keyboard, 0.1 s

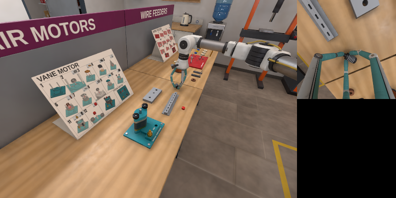R 223 509 816, 0 100 0, -9 0 100, 23, tips 0 -16 199, 17 8 200, -17 8 199. Base. Camera 1377, 2 61 79, 100 -4 0

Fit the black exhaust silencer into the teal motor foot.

> a2 r14 s2 x15
